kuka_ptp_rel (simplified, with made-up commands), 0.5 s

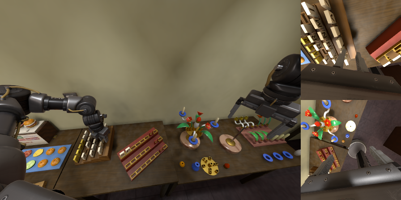R joints 143 37 -128 118 -68 34 -159, 450 -290 467, 0 0 -100, -59 -80 0, 110. L joints 93 59 -118 117 -66 -10 138, 410 394 163, -1 0 -100, -13 -99 0, 31. Torso joints 915. Camera 134 20 773, 76 17 -62, 22 -97 0

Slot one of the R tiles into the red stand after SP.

R: PTP_REL {A1 -0.16, A2 0.12, A3 -0.06, A4 0.15, A5 0.11, A6 -0.27, A7 0.07}
L: PTP_REL {A1 -2.26, A2 8.64, A3 -0.96, A4 -17.22, A5 4.46, A6 5.83, A7 -1.76}
SET_torso({t1 1.7})
